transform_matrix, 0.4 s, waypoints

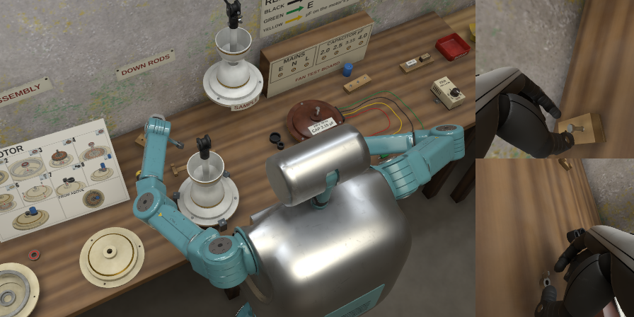R 383 -269 864, 16 -20 -97, 78 63 0, 13, tips 17 27 107, 17 67 108, 6 43 74. L 684 198 927, 16 29 -94, -87 50 1, 14, tips 15 -27 124, 15 -67 125, 6 -43 74. Base. Camera -373 444 2452, 47 -26 -84, -46 -89 1
right matrix: -0.604 0.780 0.162 0.383 0.753 0.625 -0.203 -0.269 -0.260 0.000 -0.966 0.864; gripper: 0.013; thumb: 0.017 0.027 0.107; index: 0.017 0.067 0.108; middle: 0.006 0.043 0.074
left matrix: -0.472 -0.866 0.163 0.684 -0.815 0.499 0.294 0.198 -0.337 0.006 -0.942 0.927; gripper: 0.014; thumb: 0.015 -0.027 0.124; index: 0.015 -0.067 0.125; middle: 0.006 -0.043 0.074
base: 0.000 0.000 0.000

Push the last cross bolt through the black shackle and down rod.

right matrix: -0.604 0.780 0.163 0.383 0.753 0.626 -0.203 -0.269 -0.260 0.000 -0.966 0.864; index: 0.017 0.066 0.108
left matrix: -0.468 -0.866 0.175 0.690 -0.815 0.500 0.294 0.203 -0.342 -0.005 -0.940 0.904
